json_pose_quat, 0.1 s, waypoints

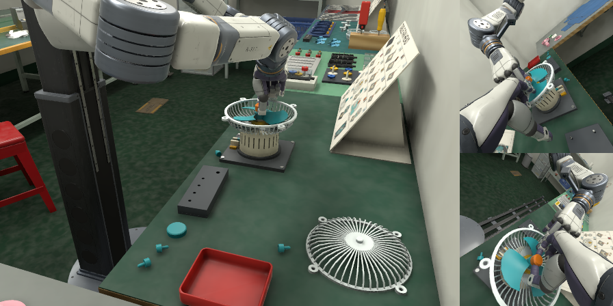R 430 3 113, 1 0 -100, -25 97 0, 10, tips 16 28 107, 18 61 108, 7 45 63, -10 43 56, -22 41 51. L 414 93 100, 4 -29 -96, -12 95 -29, 62, tips 15 6 125, 17 -99 126, 6 -44 75, -10 -41 66, -21 -39 60. Base. Camera 628 -820 459, -28 83 -48, 95 32 0
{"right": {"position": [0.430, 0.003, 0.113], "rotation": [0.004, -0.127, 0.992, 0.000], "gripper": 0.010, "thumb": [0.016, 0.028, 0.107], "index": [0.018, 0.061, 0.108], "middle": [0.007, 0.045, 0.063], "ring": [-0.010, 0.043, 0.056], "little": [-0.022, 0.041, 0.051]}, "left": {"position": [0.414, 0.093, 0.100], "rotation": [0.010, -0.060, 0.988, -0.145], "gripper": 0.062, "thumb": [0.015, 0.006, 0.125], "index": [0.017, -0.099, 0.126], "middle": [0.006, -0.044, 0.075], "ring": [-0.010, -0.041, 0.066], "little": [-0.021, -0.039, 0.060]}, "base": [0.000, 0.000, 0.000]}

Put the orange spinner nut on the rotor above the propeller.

{"right": {"position": [0.431, 0.003, 0.112], "rotation": [0.005, -0.128, 0.992, 0.001], "gripper": 0.000, "thumb": [0.016, 0.031, 0.105], "index": [0.019, 0.056, 0.106], "middle": [0.007, 0.044, 0.064], "ring": [-0.010, 0.043, 0.057]}, "left": {"position": [0.414, 0.093, 0.093], "rotation": [0.008, -0.061, 0.989, -0.131], "gripper": 0.060, "index": [0.016, -0.093, 0.127], "ring": [-0.010, -0.041, 0.064]}}
